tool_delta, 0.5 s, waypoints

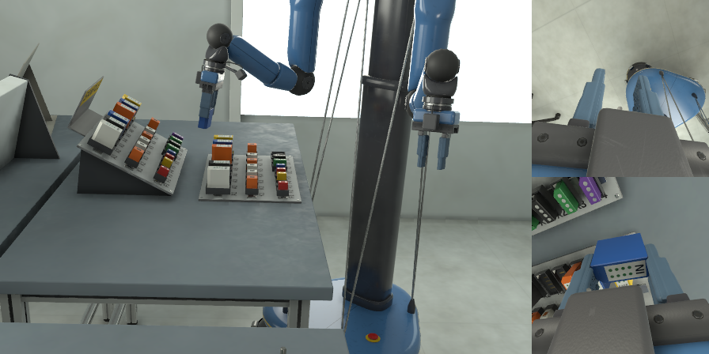R -159 453 1804, -15 99 -8, 15 10 98, 55. L 399 445 1363, -3 98 -20, -84 8 54, 36. Base. Camera 588, 1 34 94, 100 -4 0

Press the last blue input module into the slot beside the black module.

R433393501502493597490 L500501500 B500500500
